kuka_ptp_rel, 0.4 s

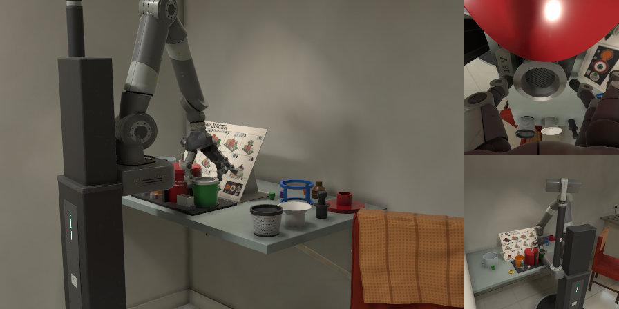R joints 8 10 34 141 -38 41 29, 370 86 847, 4 -17 -98, 99 14 2, 113, tips 0 -69 177, 30 123 158, 0 67 178, -30 120 161. Torso joints 674. Base. Camera -757 -1759 1317, 55 82 -17, 83 -56 -1

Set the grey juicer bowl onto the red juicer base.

PTP_REL {A1 1.78, A2 -7.27, A3 2.01, A4 -2.57, A5 8.39, A6 8.54, A7 -11.50}
GRIP(113.7)
SET_ring({ring_x 0.0, ring_y 1.1, ring_z -0.6})
